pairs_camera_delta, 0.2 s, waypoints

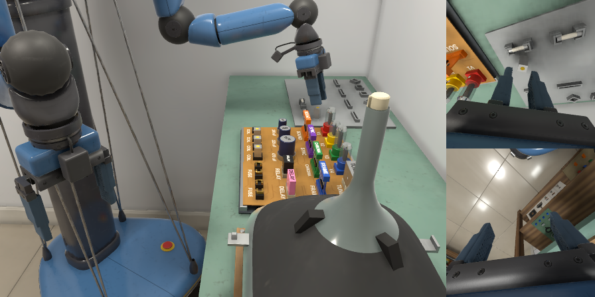R -215 92 562, 2 86 51, 66 -39 64, 94. L 256 -136 1025, 26 90 35, 52 -43 74, 29. Base. Camera 1221, -2 -86 -51

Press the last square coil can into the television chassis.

R: position x=+0 y=+0 z=+0 | L: position x=+2 y=+4 z=+6 rotation rx=+0.1 ry=+0.2 rz=-0.2 | base forward=+0 left=-1 turn_left=+0.0
